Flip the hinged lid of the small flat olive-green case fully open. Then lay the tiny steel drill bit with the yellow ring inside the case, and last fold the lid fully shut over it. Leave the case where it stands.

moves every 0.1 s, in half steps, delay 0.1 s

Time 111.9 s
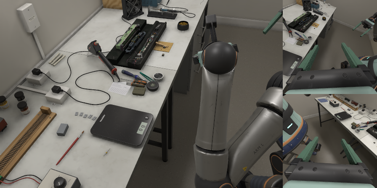C543 R619635464430552451443501582080e712650472 L546610408517551584595470499080e533641322

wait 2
Le506492487
Le512488479
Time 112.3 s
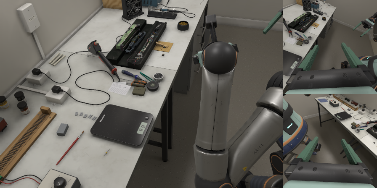C543 R619635464430552451443501582080e712650472 L546610408517551584595470499080e534641321

Le512488479
L491504511501500498500
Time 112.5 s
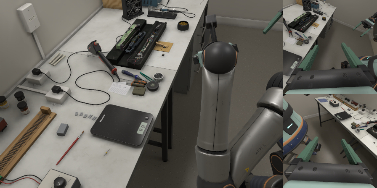C543 R619635464430552451443501582080e712650472 L546610408517551584595470499080e535639318

L479512524505500496500
L461520544508502491500
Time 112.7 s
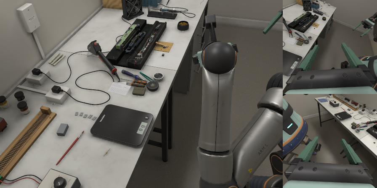C543 R619635464430552451443501582080e712650472 L545611409518550584595469498080e536639318

L445528564512502489500
L435540577515500488500e498496499
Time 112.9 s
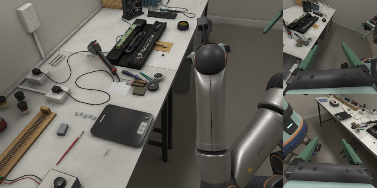C543 R619635464430552451443501582080e712650472 L540613415521547586594465496080e535640318

L429550582518498488500e495494504
L430556580518496488500e491496506
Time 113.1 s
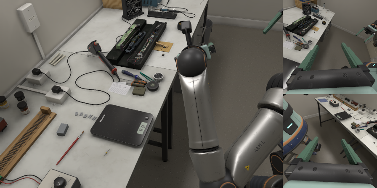C543 R619635464430552451443501582080e712650472 L533618424523541588592461494080e535639318

L430562580518492491500
L435570577517488492500
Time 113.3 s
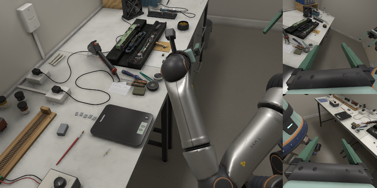C543 R619635464430552451443501582080e712650472 L527622431524535591590458492080e534639319

L436574575516484494500
L438578572516478494500
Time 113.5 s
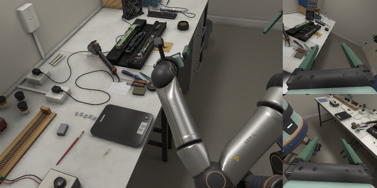C543 R619635464430552451443501582080e712650472 L518632441520527594589455494080e531639323

L440582568513470494500
L445580557509466497500
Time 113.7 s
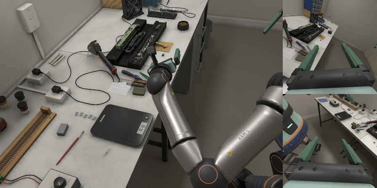C543 R619635464430552451443501582080e712650472 L512641449513521597588453499080e529640326

L453572546504464501500
L460566538503466499500
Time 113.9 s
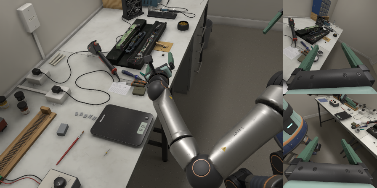C543 R619635464430552451443501582080e712650472 L507647454504519598588452506080e529640327

L473546526501472498500e452412536
L478532514498476499500e456404538
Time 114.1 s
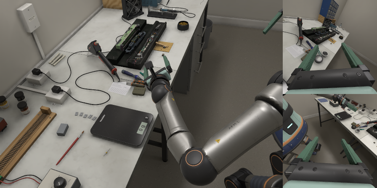C543 R619635464430552451443501582080e712650472 L503655458492518598586452516080e525635330

L480526508494480501500e473444533
L479524506494480501500e488488526
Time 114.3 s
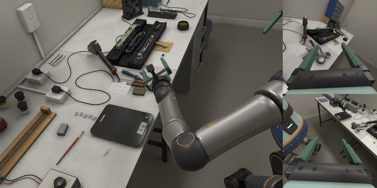C543 R619635464430552451443501582080e712650472 L500659460481519596584452526080e519624336

L484526506493480500500
L489528509494482498500
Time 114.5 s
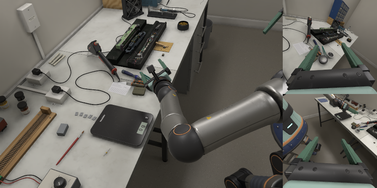C543 R619635464430552451443501582080e712650472 L498661461474521594582453533080e518625338

L487530513493480500500
L480538516484468499500
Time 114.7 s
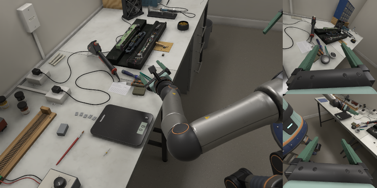C543 R619635464430552451443501582080e712650472 L497664462469522592580453538080e518626339

L476546518476458496500
L479550520467454495500
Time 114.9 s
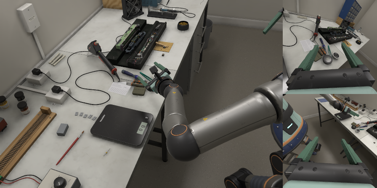C543 R619635464430552451443501582080e712650472 L494669464455529585572456553080e518634346

L481548518460452495500
L488540514456454494500
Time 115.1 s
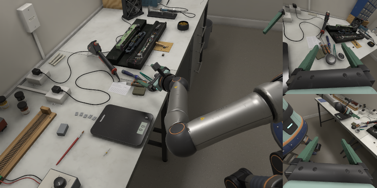C543 R619635464430552451443501582080e712650472 L492673465445537575563460566080e518638351

L496534507452456492500
L501526498455462492500
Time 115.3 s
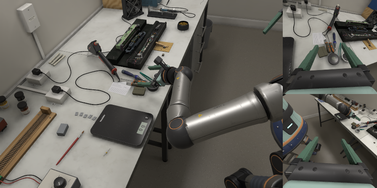C543 R619635464430552451443501582080e712650472 L491679467433552552546474585080e521646369

L506522494460468492500
L506514494469476496500
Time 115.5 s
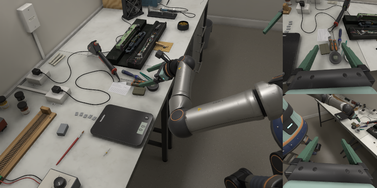C543 R619635464430552451443501582080e712650472 L491681467430560538536484592080e522647374

L505508496479482498500
L502504497489490498500
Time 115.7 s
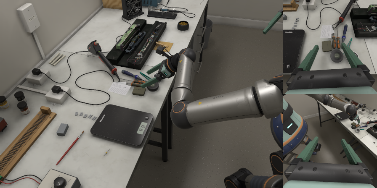C543 R619635464430552451443501582080e712650472 L492683467428566521526497597080e526648385

hold
hold
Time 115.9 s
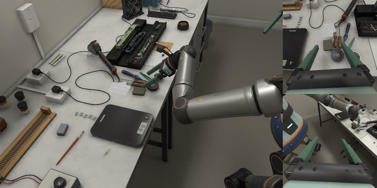C543 R619635464430552451443501582080e712650472 L492683466428567517523500597080e526648386

hold
hold
L500500500
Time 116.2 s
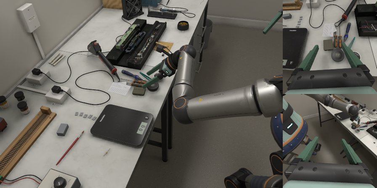C543 R619635464430552451443501582080e712650472 L492683466428567517523500597080e526648386

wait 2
L490504508511500498460
L479510517525498495460
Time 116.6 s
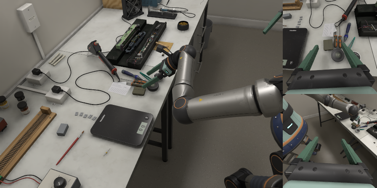C543 R619635464430552451443501582080e712650472 L491683467428567520523497597080e526649385

L469514525536498493460
L466516530540498491460
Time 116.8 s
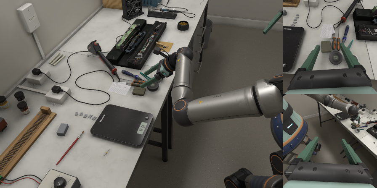C543 R619635464430552451443501582080e712650472 L489685469429566525522487597066e526649384

L466518530543498490463
L467518528542500492500
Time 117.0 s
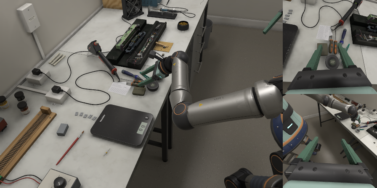C543 R619635464430552451443501582080e712650472 L484687473432563537520468593044e526651380

L473518523534500492500
L481520518528500494500
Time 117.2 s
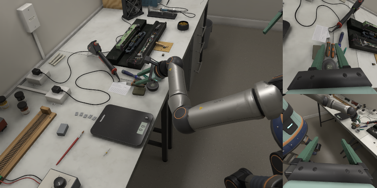C543 R619635464430552451443501582080e712650472 L481689476434560545519455587026e526652378

L489522509517500497500
L496522502
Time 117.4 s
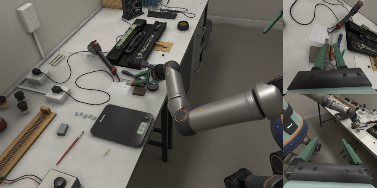C543 R619635464430552451443501582080e712650472 L480691477434558549518450584025e526653377

L498516499
L500510500
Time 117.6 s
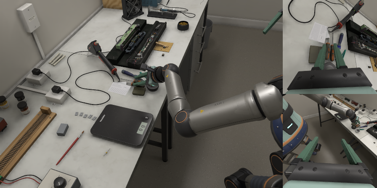C543 R619635464430552451443501582080e712650472 L479693477435557550518448584024e527654377

hold
L499504497
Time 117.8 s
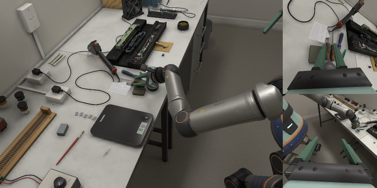C543 R619635464430552451443501582080e712650472 L479693477435557550518448584024e527654377

L499504494
L498504492
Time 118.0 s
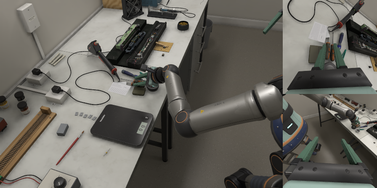C543 R619635464430552451443501582080e712650472 L479693477435557550518448584024e527654376

L498504492
L499502494
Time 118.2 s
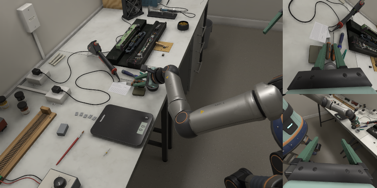C543 R619635464430552451443501582080e712650472 L479693476435557550518448584024e527654376

L499492497
L501484496496500499538
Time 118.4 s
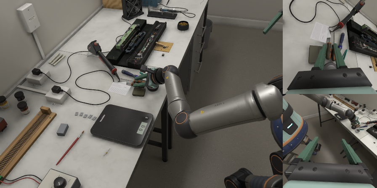C543 R619635464430552451443501582080e712650472 L479693476435557549518449584025e527654376

L502478482478500504500
L502482468457500510500
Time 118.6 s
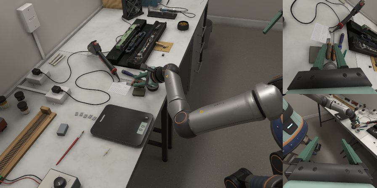C543 R619635464430552451443501582080e712650472 L479691474434560545519455587037e525652376

L503488459446500512500
L504494457443500513500
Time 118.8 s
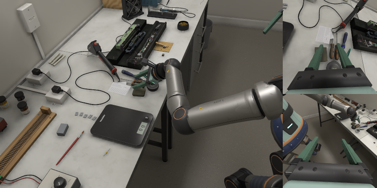C543 R619635464430552451443501582080e712650472 L480689469431565533521474594055e525650379

L504496464455500511500
L503498478469500506500
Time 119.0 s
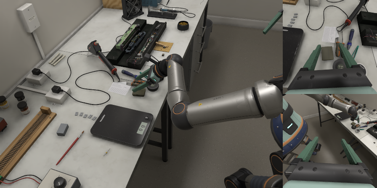C543 R619635464430552451443501582080e712650472 L480689466429566523521489597062e525649380

L501500488483498503500
hold
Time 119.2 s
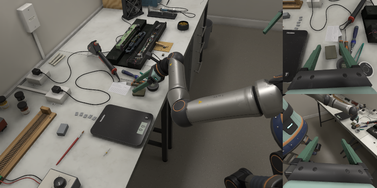C543 R619635464430552451443501582080e712650472 L480689464427567517521499598062e525648382

hold
hold
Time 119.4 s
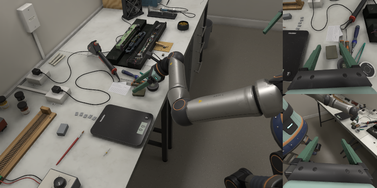C543 R619635464430552451443501582080e712650472 L480689464427567515521500598062e525648383

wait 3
L496506502500500500474
L493514503500498500500
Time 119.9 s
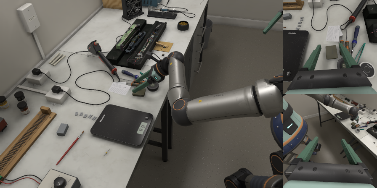C543 R619635464430552451443501582080e712650472 L480689464427567515521500598060e525648384

L489520505500496500500
L487522506500494500500
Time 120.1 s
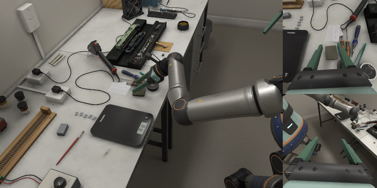C543 R619635464430552451443501582080e712650472 L479691464427567515520500598047e525648384

L491520503
L496518502
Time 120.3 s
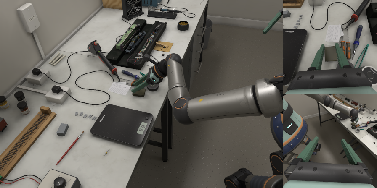C543 R619635464430552451443501582080e712650472 L478693465427567513517500598036e526649386

L500514500
L500508500
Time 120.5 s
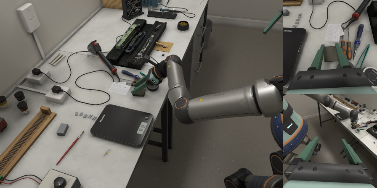C543 R619635464430552451443501582080e712650472 L478695465427567513517500598037e527650386

L500504500
hold
hold
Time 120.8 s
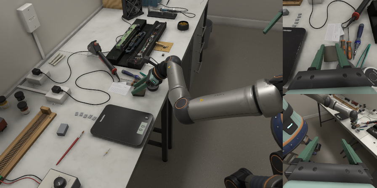C543 R619635464430552451443501582080e712650472 L478695465427567513517500598036e527650386

L500500500
L500496500498500499515
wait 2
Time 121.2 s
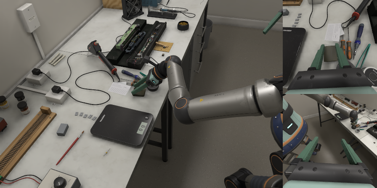C543 R619635464430552451443501582080e712650472 L478695465427567513517500598041e527650387

hold
hold
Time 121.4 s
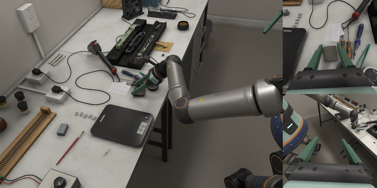C543 R619635464430552451443501582080e712650472 L478695465427567513517500598052e527650387

L500502500
L500506500
L501508498
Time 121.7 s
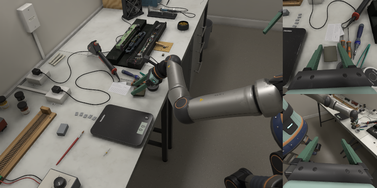C543 R619635464430552451443501582080e712650472 L478695465427567513517500598051e527650387

hold
hold
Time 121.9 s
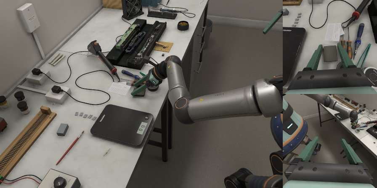C543 R619635464430552451443501582080e712650472 L478696465427567513517500598051e527650387

L500500500500500500460
L500500500500500500460
